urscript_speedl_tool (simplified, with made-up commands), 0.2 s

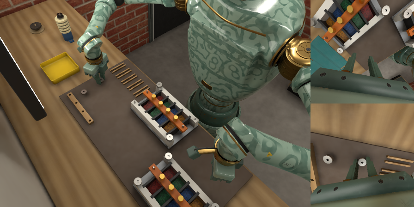R -243 767 665, 0 100 0, 43 0 90, 23. L 179 642 211, 0 100 0, 21 0 98, 36. Base. Camera 1597, 1 82 57, 100 -1 0

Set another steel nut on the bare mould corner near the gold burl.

right: speedl(in_tool([-0.001, 0.003, -0.044, 0.00, 0.00, 0.00]), a=5)
right: rq_move(215)
left: speedl(in_tool([0.000, 0.000, 0.000, 0.00, 0.00, 0.00]), a=5)
left: rq_move(171)
set_base([0.000, 0.000, 0.00])
